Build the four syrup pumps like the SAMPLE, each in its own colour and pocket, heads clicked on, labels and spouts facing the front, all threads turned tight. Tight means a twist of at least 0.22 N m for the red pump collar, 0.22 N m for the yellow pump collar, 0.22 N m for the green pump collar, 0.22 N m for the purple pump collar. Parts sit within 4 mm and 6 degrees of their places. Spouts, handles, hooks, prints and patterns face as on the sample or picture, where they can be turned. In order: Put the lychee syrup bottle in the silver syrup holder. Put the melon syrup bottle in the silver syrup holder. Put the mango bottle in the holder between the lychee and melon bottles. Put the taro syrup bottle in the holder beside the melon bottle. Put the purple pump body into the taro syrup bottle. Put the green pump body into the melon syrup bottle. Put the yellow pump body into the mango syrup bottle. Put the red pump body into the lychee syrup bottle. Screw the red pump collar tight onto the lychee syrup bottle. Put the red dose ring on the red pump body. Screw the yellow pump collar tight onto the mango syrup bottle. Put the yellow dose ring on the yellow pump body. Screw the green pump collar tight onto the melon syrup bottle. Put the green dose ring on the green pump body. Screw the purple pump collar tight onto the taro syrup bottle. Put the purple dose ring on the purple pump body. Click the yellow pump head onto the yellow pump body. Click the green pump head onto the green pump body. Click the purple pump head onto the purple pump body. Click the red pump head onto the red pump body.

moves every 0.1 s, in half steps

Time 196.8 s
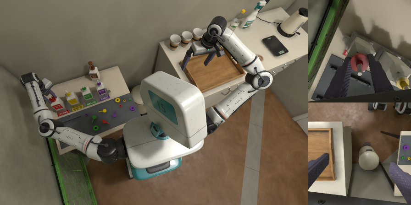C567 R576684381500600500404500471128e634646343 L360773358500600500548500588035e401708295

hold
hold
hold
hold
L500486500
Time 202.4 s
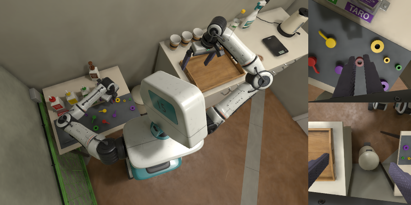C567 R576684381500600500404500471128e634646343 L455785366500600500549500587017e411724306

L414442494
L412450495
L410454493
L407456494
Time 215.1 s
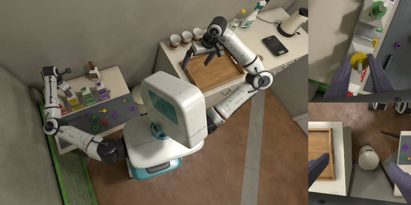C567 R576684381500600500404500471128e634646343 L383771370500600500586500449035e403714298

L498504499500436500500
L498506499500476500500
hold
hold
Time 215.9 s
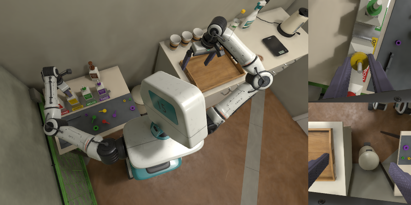C567 R576684381500600500404500471128e634646343 L384771370500600500567500426035e403713298

L498506499500618500500
L498506499500620500500
L498506499500620500500
L498506499500618500500
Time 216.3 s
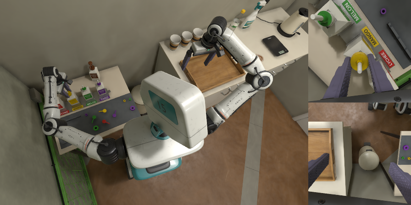C567 R576684381500600500404500471128e634646343 L384771370500600500483500401035e402712297

L498506499500618500500e496488495
L498506499500618500500
L498506499500618500500
L498506499500618500500
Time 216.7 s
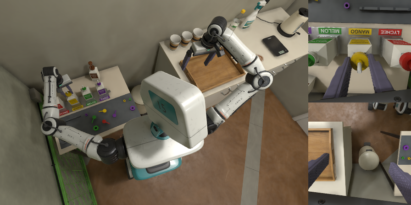C567 R576684381500600500404500471128e634646343 L384772370500600500412500452035e402710297

L498506499500618500500
L498506499500618500500
L498506499500618500500
L498506499500618500500
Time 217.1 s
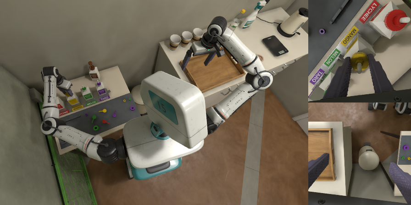C567 R576684381500600500404500471128e634646343 L384772370500600500408500538035e402710297

L498506499500618500500e498492496
L498506499500620500500
L498506499500620500500
L498506499500618500500
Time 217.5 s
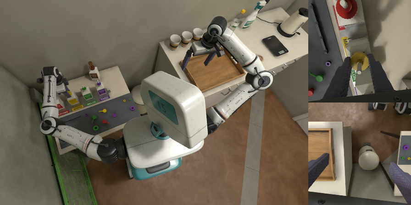C567 R576684381500600500404500471128e634646343 L384772370500600500473500596035e401708297

L498506499500618500500
L498506499500618500500
L498506499500618500500e498494496
L498506499500610500515
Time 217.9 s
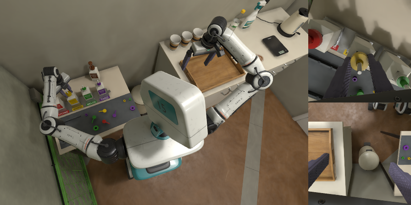C567 R576684381500600500404500471128e634646343 L384772370500600500558500581035e401707297

L498506499500568500500
L498504499500524500500
hold
L498502499
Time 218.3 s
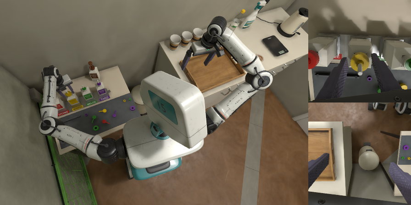C567 R576684381500600500404500471128e634646343 L383773370500600500580500560050e401707297

hold
hold
hold
L500500500500450500500
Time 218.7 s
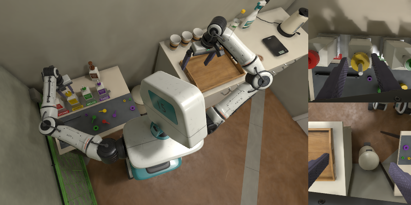C567 R576684381500600500404500471128e633646343 L383773370500600500577500564050e401707296

L500500500500400500500
L500500500500386500500e500500500
L500500500500384500500
L500500500500382500500
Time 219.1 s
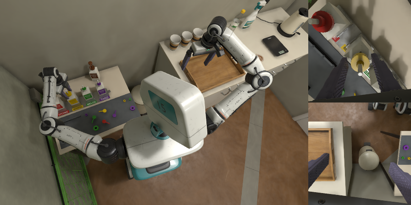C567 R576684381500600500404500471128e633646343 L383772370500600500500500600050e401708297

L500500500500382500500
L500500500500382500500
L500500500500382500500e500498500
L500500500500382500500
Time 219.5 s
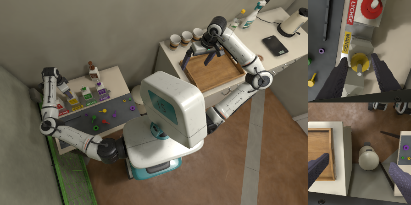C567 R576684381500600500404500471128e633646343 L383772370500600500421500562050e401709297

L499500502500384500500
L500502500500384500500
L500500500500382500500
L500500500501382498500
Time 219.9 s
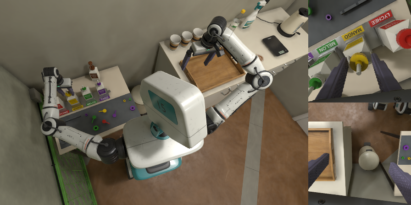C567 R576684381500600500404500471128e633646343 L383772370500600500403500477050e402710297

L500500500500382500500e502504501
L500500500500382500500
L502500501500384500500
L501500498501384498500e499502502
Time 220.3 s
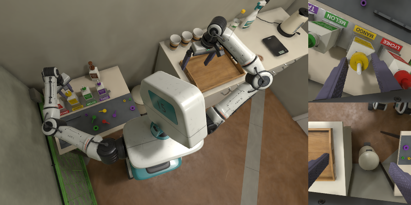C567 R576684381500600500404500471128e634646343 L383773370500600500457500410050e402712297

L500500500500382500500
L500500500500382500500
L500502500500384500500
L498500499500384500500
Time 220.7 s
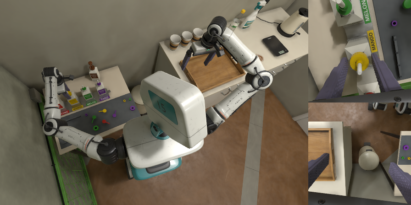C567 R576684381500600500404500471128e634646343 L383773370500600500544500410050e403713297

L500500500500390500479e501502498
L500500500501432498500
L500498500500476500500
L500500500500496500500
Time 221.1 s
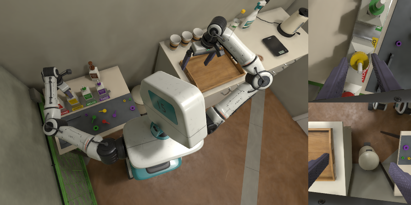C567 R576684381500600500404500471128e633646343 L383772370500600500577500436044e403713298

hold
hold
L500500500500508500500
L500500500500548500492
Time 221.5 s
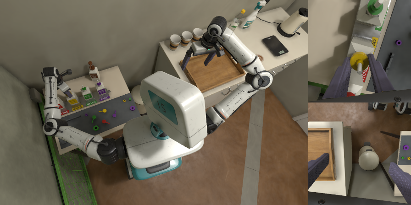C567 R576684381500600500404500471128e633646343 L383772370500600500572500430036e403713298

L500502500500590500500
L500502500500608500500
L500500500500612500500
L500500500500612500500
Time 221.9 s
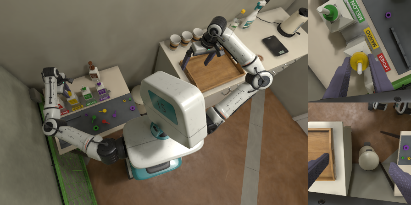C567 R576684381500600500404500471128e633646343 L383773370500600500498500400036e402713297

L500500500500612500500e497488498
L500500500500612500500
L498500499500610500500
L500502500499610502500
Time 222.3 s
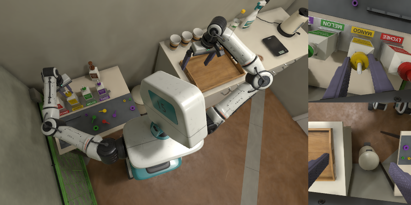C567 R576684381500600500404500471128e634646343 L383773370501600501424501435036e402711297

L500502500499612502500
L498502499499612502500
L498502499499612502500
L498502499499612502500e498490496
